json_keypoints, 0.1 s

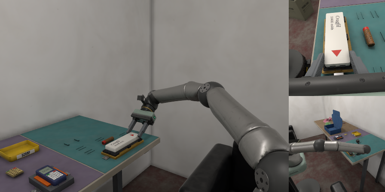R 620 -217 42, 0 80 -60, 100 0 0, 55. Base. Camera 60 512 436, 55 -80 -23, -82 -57 0
{"arm": {"points": [620.1, -312.6, 114.4, 582.5, -217.0, 42.1, 657.2, -216.9, 41.9]}, "base": [0.0, 0.0, 0.000]}

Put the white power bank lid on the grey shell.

{"arm": {"points": [620.6, -312.2, 114.0, 577.0, -217.0, 41.3, 662.7, -216.9, 40.6]}}
